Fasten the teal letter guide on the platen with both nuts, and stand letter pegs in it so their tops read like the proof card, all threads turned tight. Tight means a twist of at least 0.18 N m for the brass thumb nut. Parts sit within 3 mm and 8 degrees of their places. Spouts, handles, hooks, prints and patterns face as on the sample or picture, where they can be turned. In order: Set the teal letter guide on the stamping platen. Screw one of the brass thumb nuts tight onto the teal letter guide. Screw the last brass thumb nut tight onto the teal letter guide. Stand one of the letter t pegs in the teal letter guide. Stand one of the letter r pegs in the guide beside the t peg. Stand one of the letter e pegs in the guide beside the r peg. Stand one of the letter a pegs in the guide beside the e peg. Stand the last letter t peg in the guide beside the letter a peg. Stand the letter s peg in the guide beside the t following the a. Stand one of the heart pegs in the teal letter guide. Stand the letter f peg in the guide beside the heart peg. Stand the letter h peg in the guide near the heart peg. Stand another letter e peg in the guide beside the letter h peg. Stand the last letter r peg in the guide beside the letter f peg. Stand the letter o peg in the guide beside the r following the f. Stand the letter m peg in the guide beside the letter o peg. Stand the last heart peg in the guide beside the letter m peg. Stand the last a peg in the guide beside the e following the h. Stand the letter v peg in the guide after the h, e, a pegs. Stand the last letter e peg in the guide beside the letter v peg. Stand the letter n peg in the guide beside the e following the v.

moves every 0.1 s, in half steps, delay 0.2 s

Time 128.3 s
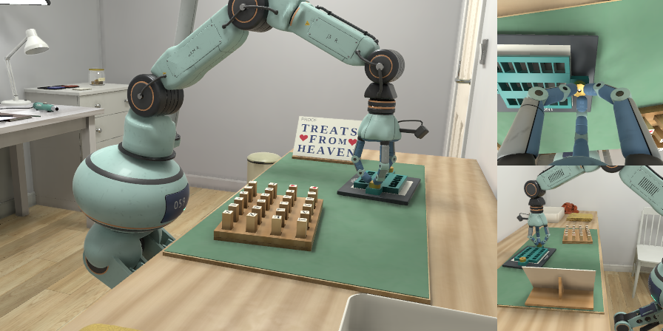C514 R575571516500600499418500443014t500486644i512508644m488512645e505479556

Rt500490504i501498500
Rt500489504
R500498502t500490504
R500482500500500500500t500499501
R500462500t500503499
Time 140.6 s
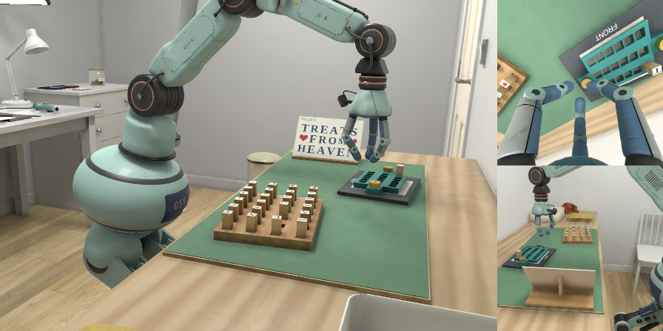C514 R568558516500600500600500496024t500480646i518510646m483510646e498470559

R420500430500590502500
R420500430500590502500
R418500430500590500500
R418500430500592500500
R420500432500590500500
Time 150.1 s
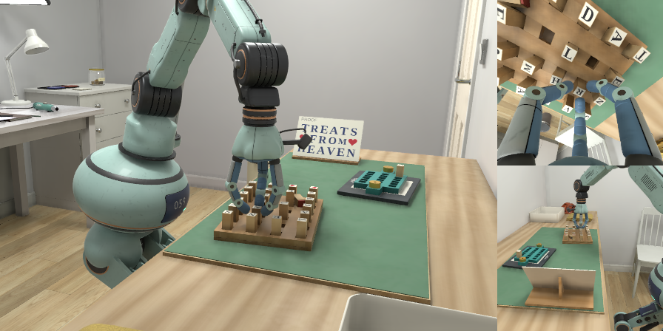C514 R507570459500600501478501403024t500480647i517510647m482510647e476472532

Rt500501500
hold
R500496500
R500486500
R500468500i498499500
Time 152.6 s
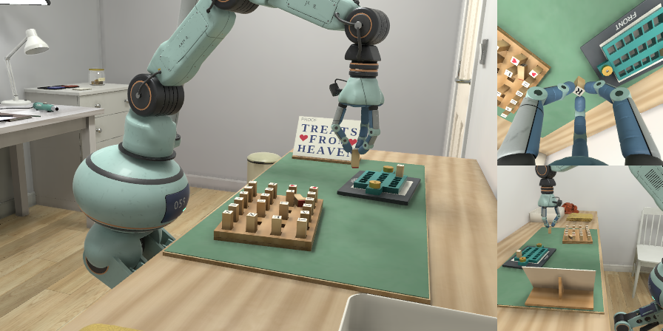C514 R564551509499600501600501507017t500482646i514508646m486508646e495469557

R582500572502424498500
R578502570502426500500
R572504562500432500500
R558510550500446498500
R538520534500464498500
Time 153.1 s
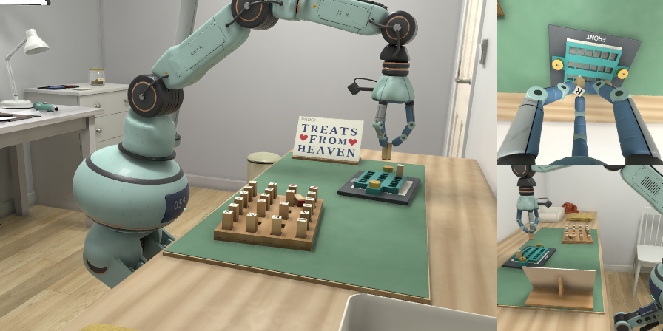C514 R586551529499600501569500572017t500482646i514508646m486508646e508479562

R520524518500480500500
R508522506
R502514500
hold
hold
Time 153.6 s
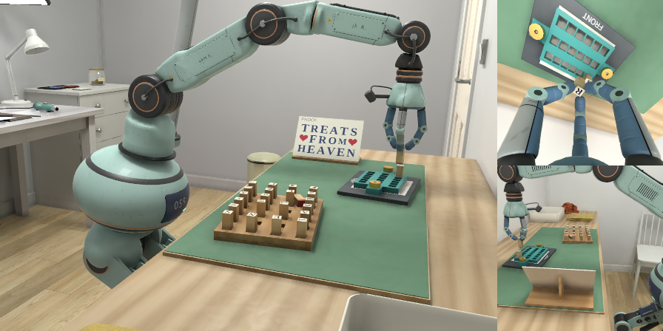C514 R596556537499600500544501590017t500482646i514508646m486508646e514487565

hold
R500500502498496500500
R502502502498492502500
R502510502498490502500i499499499
R500520502496492502500
R500528502
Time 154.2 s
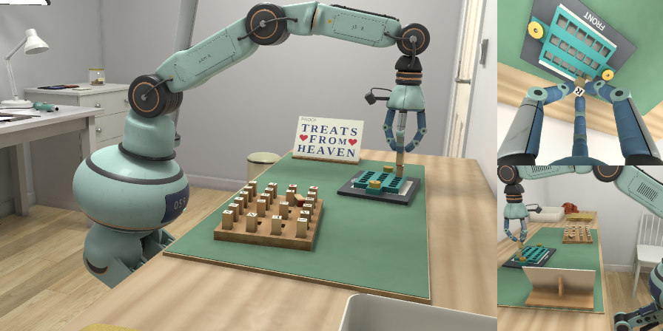C514 R596556538498600499541501591017t500482646i514508646m486508646e515488565

R500532502
R500528500
R500522498t500502499
R500520500
R500518500
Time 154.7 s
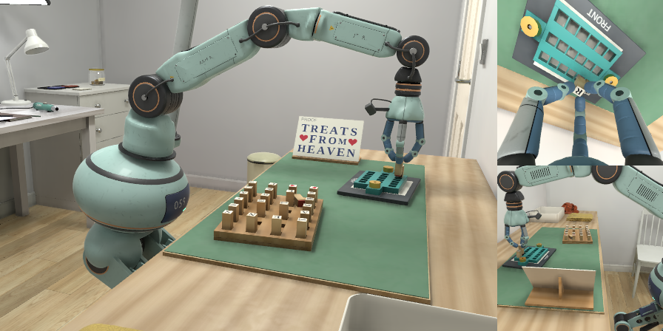C514 R596564538497600498538503592017t500482646i514508646m486508646e516489566

R500512500
R500508500t500501500
hold
hold
Ri498500500
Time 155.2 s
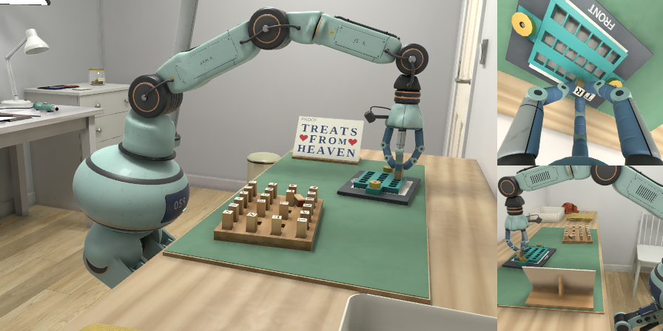C514 R596568538497600497538503592017t500483646i514508646m486508646e516490565

hold
Ri499500500
Rt500501500m501500500
Rt500499500i501500500m499501500
Rt500497500i502501500m498501500
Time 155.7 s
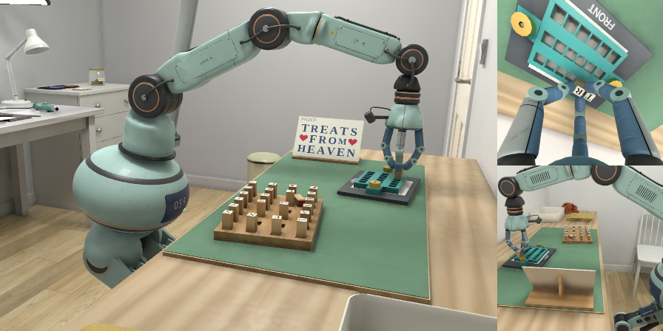C514 R596568538497600497538503592017t500483646i515508646m486508646e516490565

hold
hold
R500498500i501501500m499501500
R500490500i501502500m499501500
R500480500
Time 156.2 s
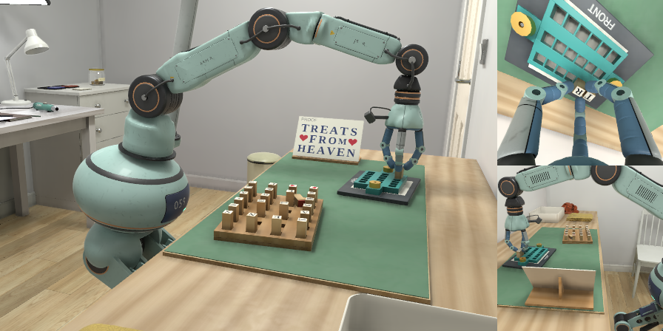C514 R596568538497600497538503592022t500480647i516508646m484509646e516490565

R498466498500502500500
R492456494500504500500
R478460484500512500500
R462474472500522500500
R442486458500534500500
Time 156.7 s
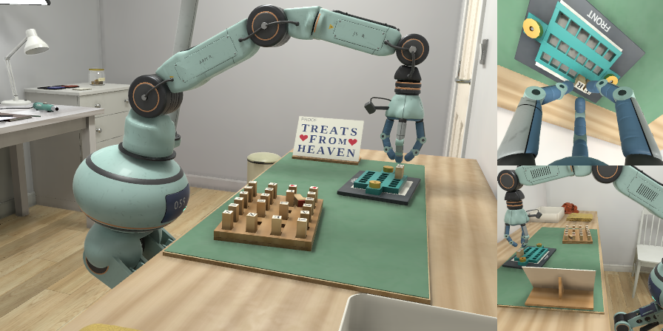C514 R595561537497600497539503592024t500480646i517510646m483510646e515488565

R426496446502542498500
R416500440502548498500
R412502436500550500500
R412502438500550500500
R414502438500550500500
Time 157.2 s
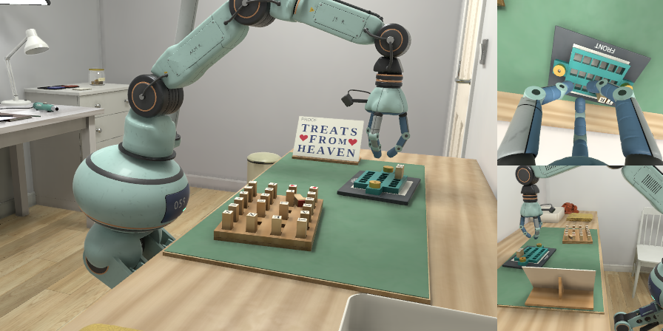C514 R578557525498600499567502574024t500480646i517510646m483510646e503475562

R414502438500548500500
R412502438500550500500
R414500438500550500500
R414500438500548500500
R412502438500550500500
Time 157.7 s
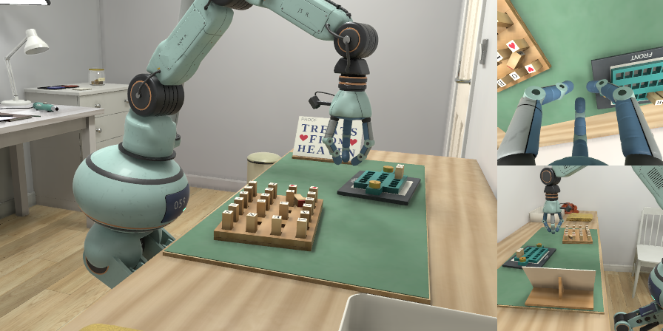C514 R554558508499600500594501534024t500480646i517510646m483510646e490465557

R414502438500548500500
R424504446500542500500
R438508454500536500500
R458518470500526502500
R476526482500516502500
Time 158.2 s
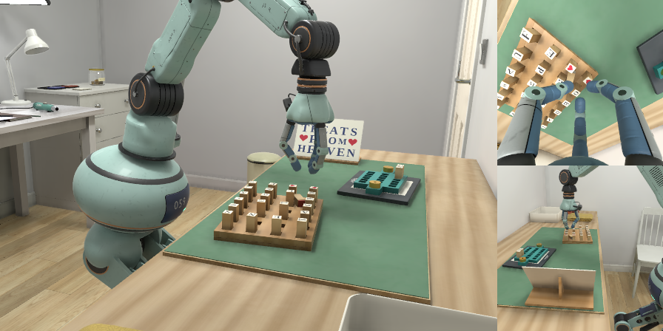C514 R531559491500600501599500489024t500480646i517510646m483510646e481461552

R488524492
R496518498
R500510502
hold
hold
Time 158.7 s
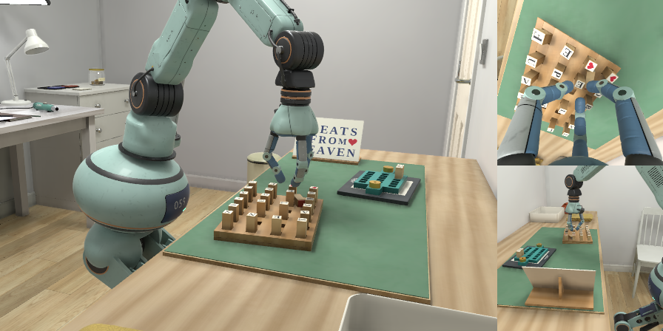C514 R525564487499600501597501476024t500480646i517510646m483510646e480463549

hold
R500502498500494500500
R500506498500488498500
R500516498498490498500
R500522500498494500500
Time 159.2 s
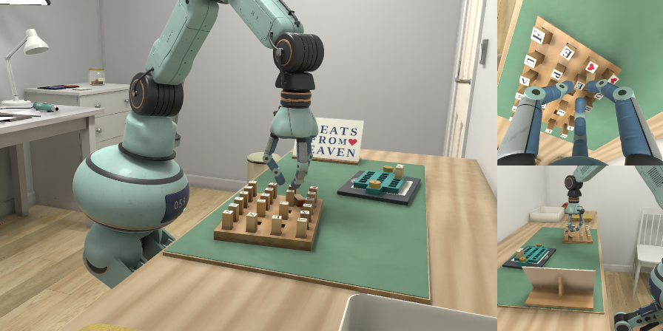C514 R525565487499600501598501479024t500480646i517510646m483510646e481463549

R500520500
R500516500
hold
hold
R500500500
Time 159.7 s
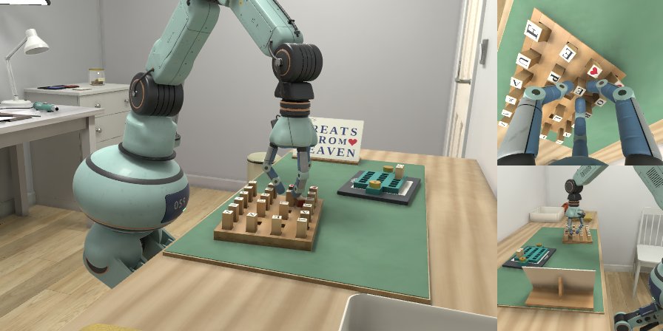C514 R525570486500600500599500483024t500480646i517510646m483510646e482464548

hold
Rt500504500i497498500m503498500
Rt500502499i498498499m502499499
Rt500504500i497498500m503498500
Rt500502499i498499499m502499499
Rt500502501i498499501m501499501
Rt500500499i498499499m501499499
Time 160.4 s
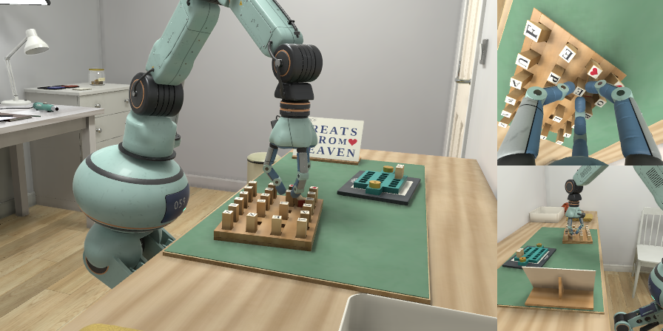C514 R525570486500600500599500483019t500482646i515509646m485509646e482464548

hold
R500492500t500502499i497498499m503498499
R500478500
R500456500m503499500
R500440500
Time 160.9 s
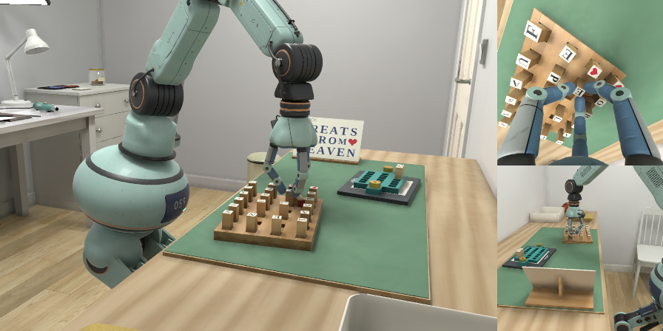C514 R525569486500600500599500483017t500483646i514508646m485508646e481464548

R504434502500498500500m503499499
R512442508502494500500
R530460520502484500500
R548478532500474500500
R568490546500464500500
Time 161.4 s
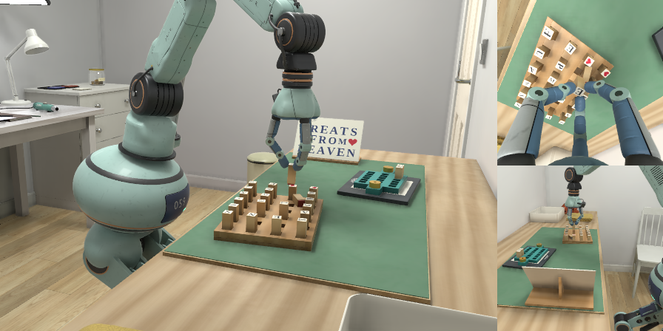C514 R526554487500600500599500485017t500484646i514508647m486508647e479460552

R584496556500456500500
R592500560500452500500
R592502562500450500500
R592500562500450500500
R592500562500450500500
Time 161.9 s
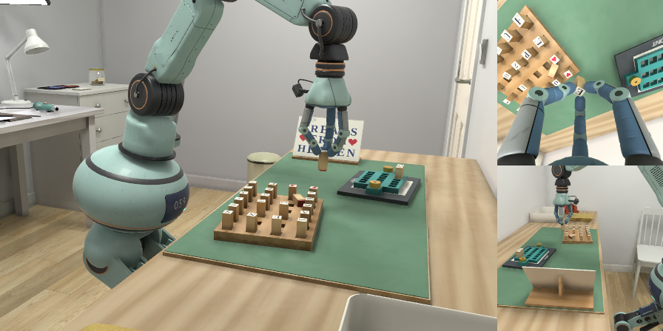C514 R545551500499600500598500521017t500484646i514508647m486508647e485462556

R592500560500452498500
R594500562502450498500
R592500562502450500500
R590500562500452500500
R584502556500456498500
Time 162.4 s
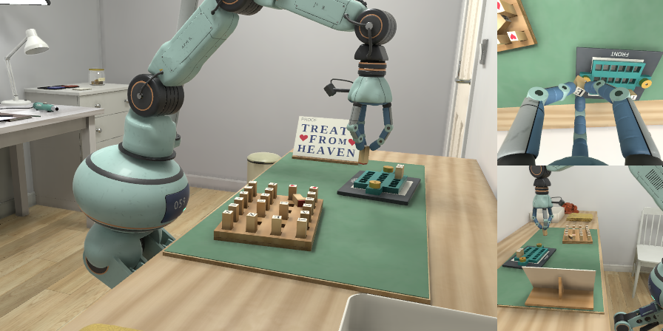C514 R571551517499600500577500564017t500484646i514508647m486508647e498470559

R572506548500462498500
R554516536500472500500
R534524522502482500500
R516524510502492498500
R504518502500498498500
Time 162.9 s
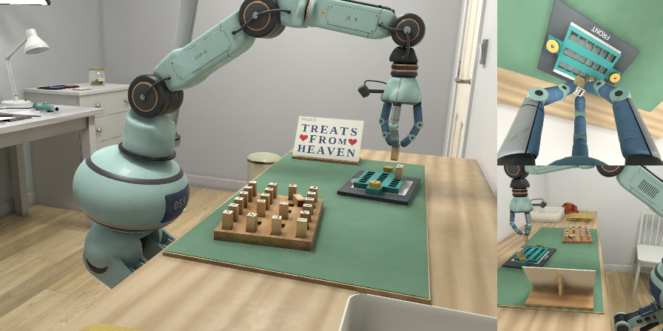C514 R591552532498600500547501588017t500484646i514508647m486508647e512484563

R500508500
hold
hold
hold
R500502500502498498500
R500506500502496496500
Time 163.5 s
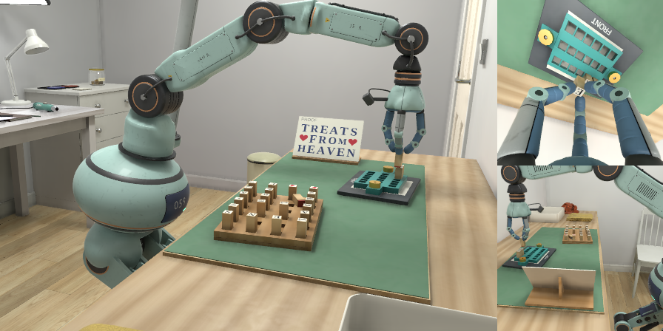C514 R593556533499600500544500590017t500484646i514508647m486508647e513486563

R500514500
R498522500500498498500
R500530500
R500530500
R500526500
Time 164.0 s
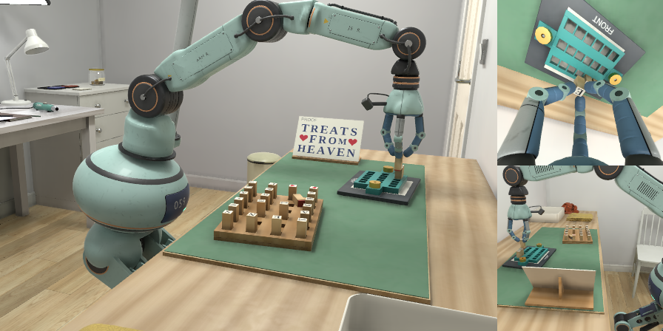C514 R593559533501600501542498591017t500484646i514508647m486508647e512485563

R500522500
R500520500
R500516500
R500512500
hold
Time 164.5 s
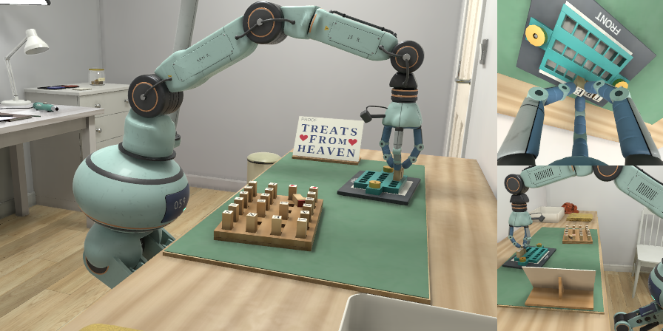C514 R593566533501600501542498591017t500484646i514508647m486508647e513487562

R500502500
hold
hold
Rt500501500i498500499m502499499
Rt500501500i499500500m501500500
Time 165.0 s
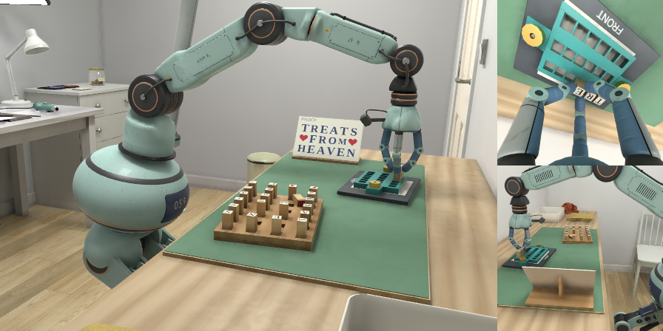C514 R594568533502600501542498591017t500484646i514508647m486508647e513487562

Rt500498500i502501500m498501500
Rt500497500i503502500m497502500
hold
Ri502501500
Rt500499500i501501500
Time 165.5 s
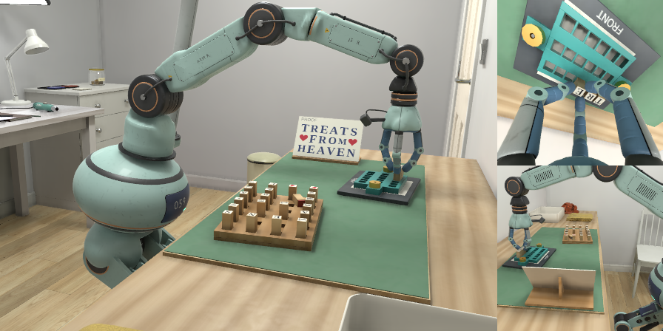C514 R594568533502600501542498591020t500482646i516509647m484509647e513487562

hold
R500496500t500499500
R500486500
R498472498
R496458494500502500500
R488456484500508500500
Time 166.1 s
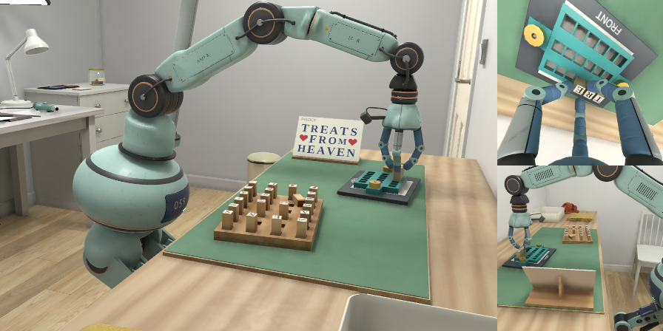C514 R593566533501600501542498591024t500480646i518510647m483510647e513487562

R474468470500516502500
R458484452502524502500
R444494432502534500500
R436500422500540500500
R432500418500540502500
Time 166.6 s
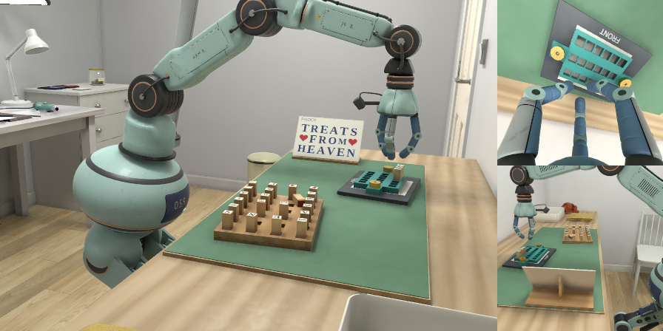C514 R586558524501600502555498584024t500480646i518510647m483510647e509482560

R430500416500542502500
R430502416500542502500
R430502416500542502500
R430502416500542502500
R430502416498542502500
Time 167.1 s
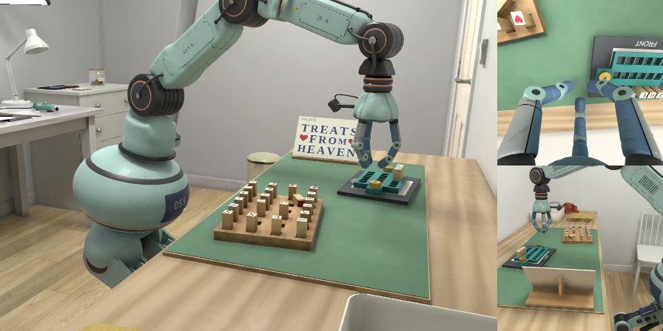C514 R567558501501600502583498556024t500480646i518510647m483510647e500476552

R430502416498542502500
R430500418500542502500
R430500416500542500500
R430502414498542500500
R430502416498542502500
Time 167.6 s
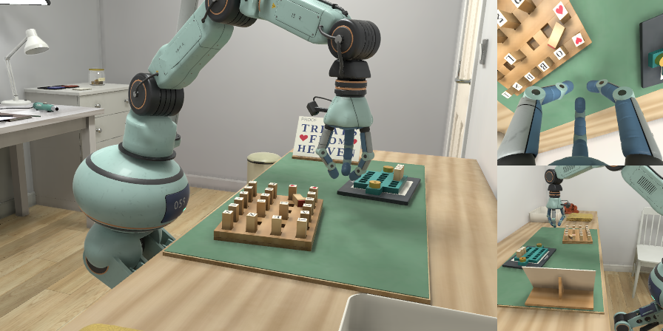C514 R548558478500600501598499518024t500480646i518510647m483510647e492476542

R434504422500538502500
R444506434500532502500
R460514450498526500500
R474524470498516500500
R488528486500508500500
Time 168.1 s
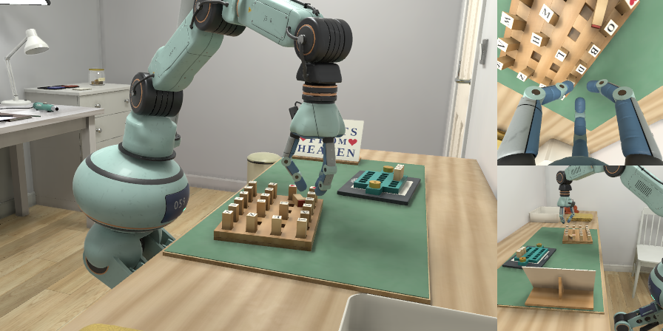C514 R532559459500600501599500485024t500480646i518510647m483510647e486482530

R496524494
R500514498
hold
hold
hold
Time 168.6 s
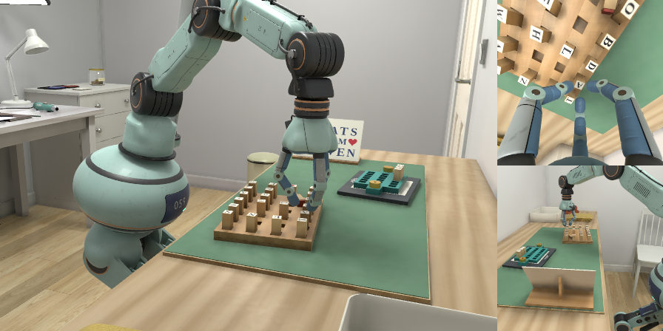C514 R529565454500600501597500477024t500480646i518510647m483510647e485485527

R500502502500490500500
R498504502500484500500
R498512500500486502500
R498522500500490502500
R500522500500494500500
R500516500
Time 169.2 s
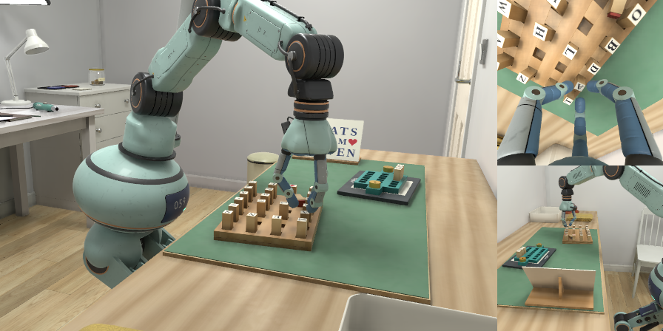C514 R528566455500600501599501486024t500480646i518510647m483510647e486485527

hold
R502502500
hold
hold
Rt500504500i496498500m504498500
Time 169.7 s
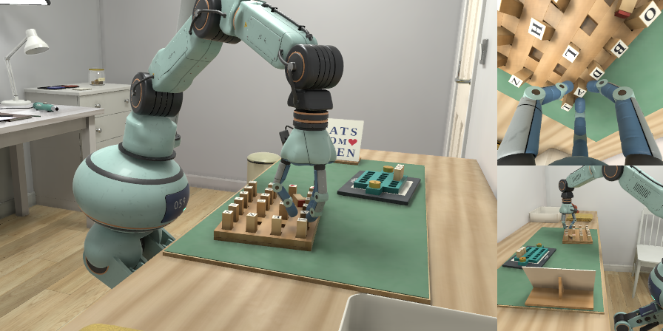C514 R528570455500600501599501488024t500480646i518510647m483510647e486486527

Rt500502499i497498499m503498499
Rt500504500i497498500m503498500
Rt500502500i497498499m503498499
Rt500502500
Ri497498499
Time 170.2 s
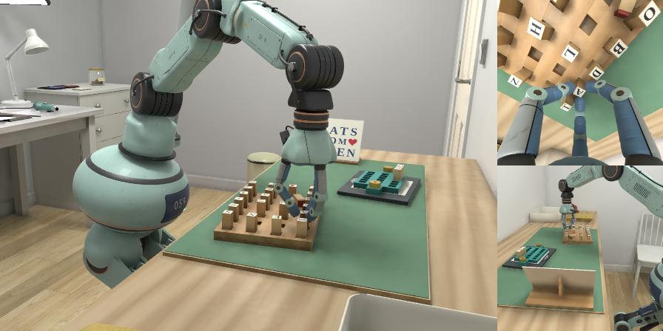C514 R528570455500600501599501488018t500483646i515509647m485508646e486486527

R500498500t500502499
R500490500i497499499
R500478500m503499499
R500458500
R500440502
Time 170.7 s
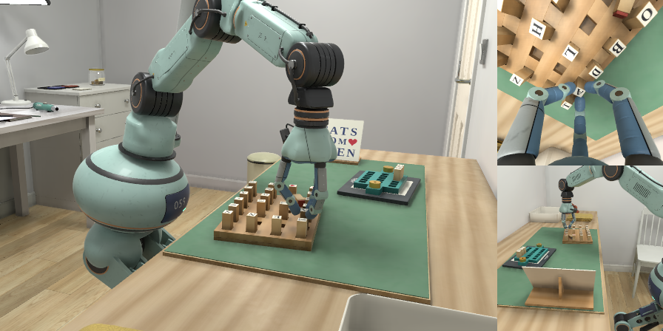C514 R528568455500600501599501488017t500484646i514508647m485508646e486486527

R502436504500498500500
R510440510500494500500
R524460528500488500500
R540478546500478500500
R556490564500468500500
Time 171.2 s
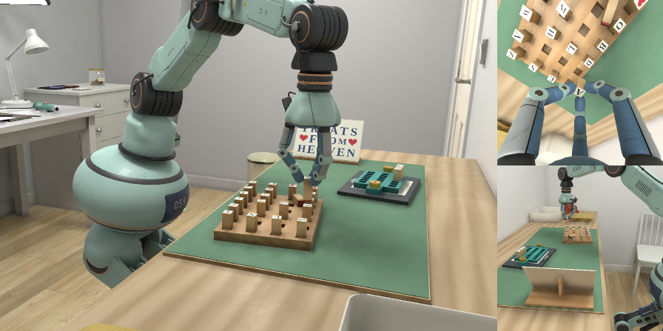C514 R530553457500600500600500492017t500484646i514508647m486508646e485482529

R566498576502462500500
R572500584502460500500
R574500586500460500500
R574500586500460500500
R574498586500458500500
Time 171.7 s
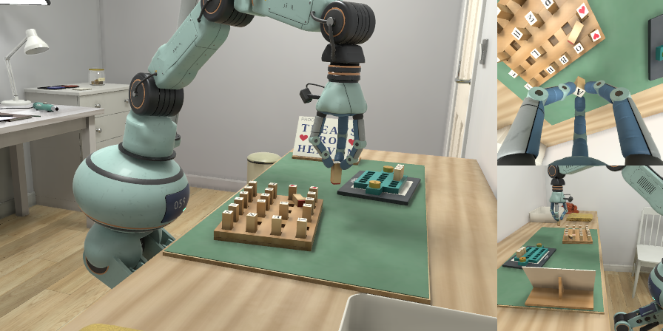C514 R547551476500600501597500524017t500484646i514508647m486508646e490476539

R572500586500458500500
R572500584502460500500
R574500584502460498500
R574500584502460498500
R574498586500458500500
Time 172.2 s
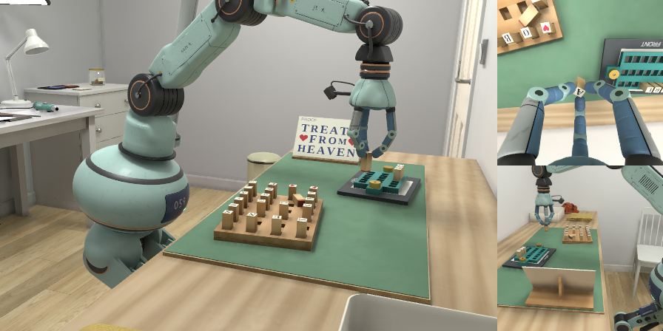C514 R567551500499600501580501560017t500484646i514508647m486508646e498475550

R572500584500458500500
R568502580502462500500
R558504570502468498500
R542516550500476498500
R526524530500486500500
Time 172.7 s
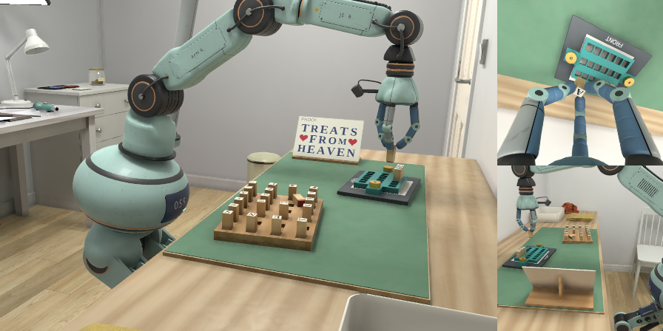C514 R586551523499600501552500585017t500484646i514508647m486508646e508481558

R514524514500494500500
R504518504
R498510500
hold
hold
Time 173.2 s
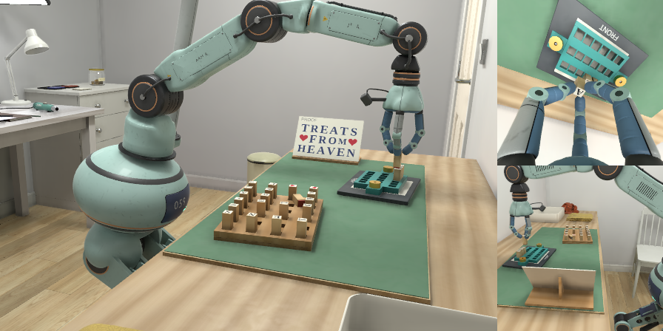C514 R591556529499600500544500590017t500484646i514508647m486508646e512486561

hold
R502504500500498500500
R502510502498498502500
R502520502
R500526500
R498528500
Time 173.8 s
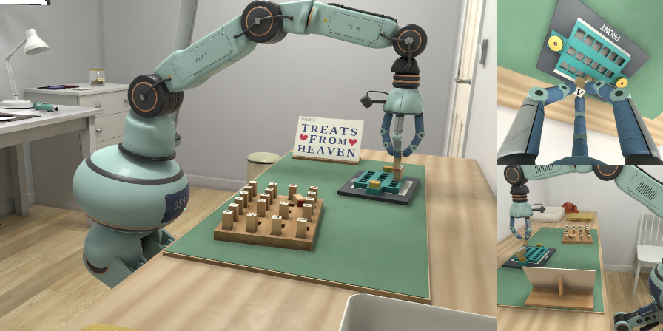C514 R591558529498600500543501590017t500484646i514508647m486508646e512486561

R500528500
R500524500
R500522500
R500518500
R500516500
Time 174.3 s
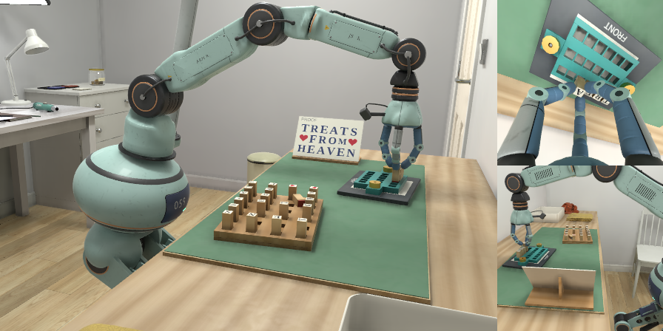C514 R591565529498600499543501590017t500484646i514508647m486508646e513488561

R500512500
R500506500
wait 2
Rt500501500i498499499m502499499
Ri499499500m501500500
Rt500499500i501501500m499501500
Rt500497500i503502500m497502500
hold
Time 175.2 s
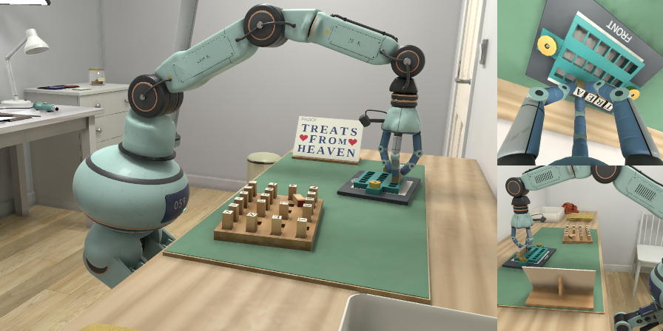C514 R591568529498600499543501590017t500484646i515508647m485508647e514488561

hold
Rt500499500
R500490500t500499500
R500478500
R498464496500504500500
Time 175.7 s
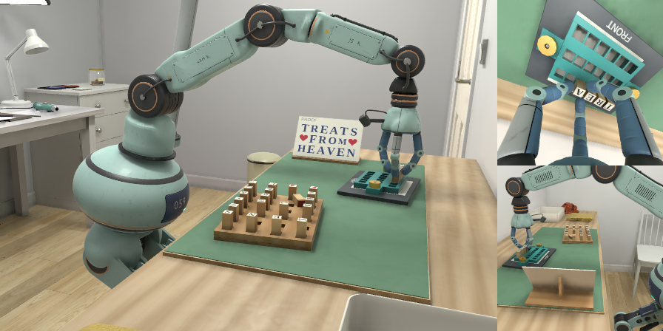C514 R591568529498600500543501590023t500481646i517510647m483510647e514488561

R492456490500510500500
R480462474500526500500
R466476456500544500500
R450490434500564500500
R438496420500578498500
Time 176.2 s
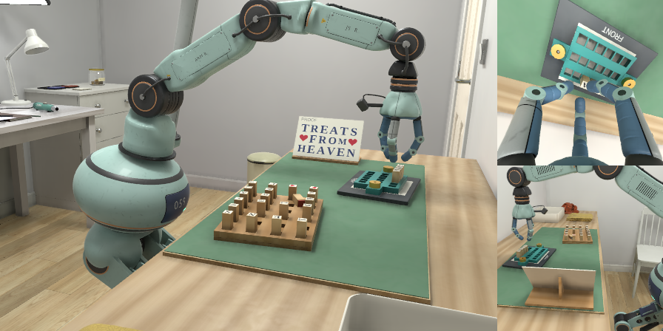C514 R588559525498600500556501583024t500480646i517510647m483510647e511485560

R430500414500586498500
R430500412500588500500
R430502412500588500500
R430502410498588500500
R430500410498590500500
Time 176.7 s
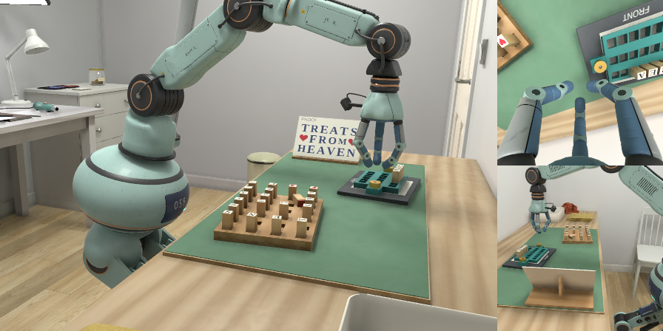C514 R571558502499600501598501521024t500480646i517510647m483510647e502479552

R432500412500588500500
R430502412500588500500
R430502412500588500500
R430502412500588500500
R430502412500588500500
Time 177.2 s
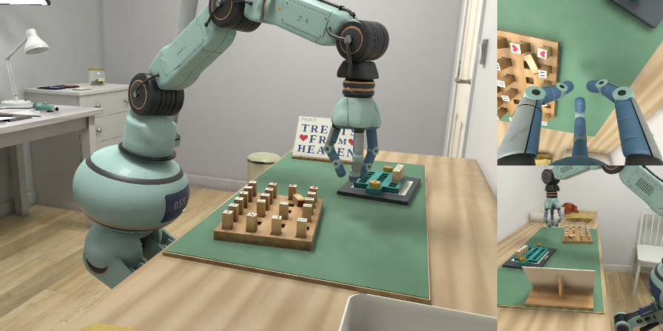C514 R551558478499600501580501440024t500480646i517510647m483510647e495479541

R430502412498588500500
R432500414498586500500
R438502422500578500500
R448508434500568500500
R466518456500546500500
